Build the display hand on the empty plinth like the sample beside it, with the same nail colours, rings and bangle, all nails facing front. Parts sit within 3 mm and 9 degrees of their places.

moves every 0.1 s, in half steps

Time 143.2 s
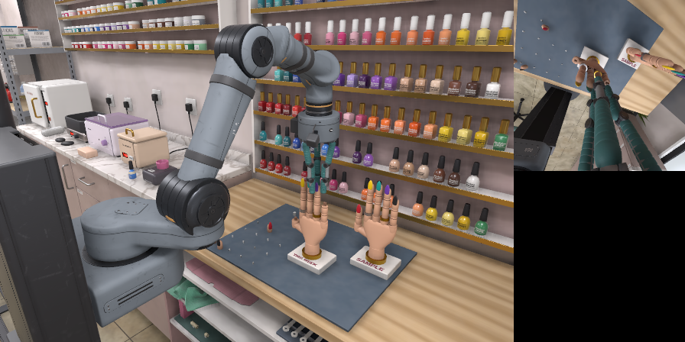C521 R537595466502600504591496542020e495507422

hold
R500496500
R500474500
R499452502500500500506
R487434518
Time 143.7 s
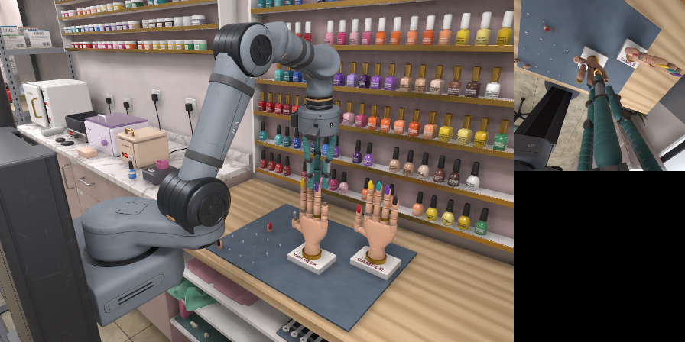C521 R537590466502600505591496542027e494506422

R471428535
R435450550498498501500
R403482553
R387510549498498501500
R387528541498496501500
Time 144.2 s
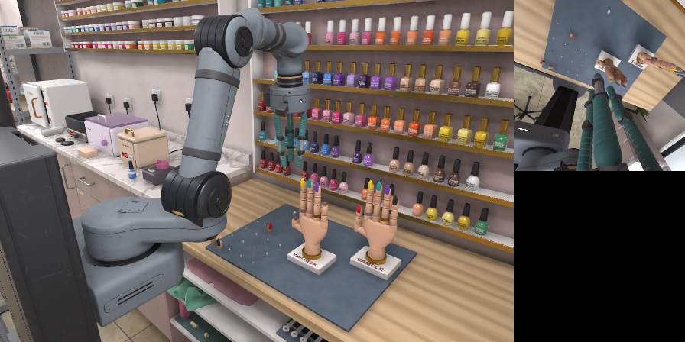C521 R517580478502600504590496543031e484503426

R391544535499496502500
R394556530e474502512
R397566525499498502500
R404574519499496502500
R411584517499496504500
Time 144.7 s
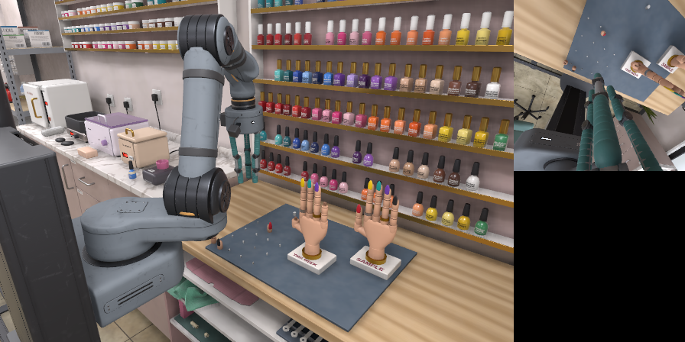C521 R488597486502600501589498546031e475503430

R418592513499496504500
R429600506
R440606501501498502500
R455606496501498502500
R471600492501498502500
